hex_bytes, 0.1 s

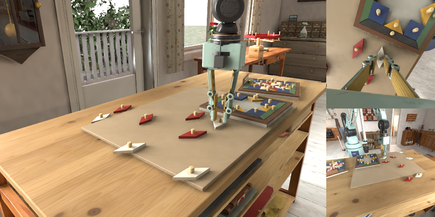R 190 320 801, 0 100 0, 89 0 -46, 28. Camera 1198, -1 35 94, 100 2 0

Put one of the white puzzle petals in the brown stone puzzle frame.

800800800800800800D77
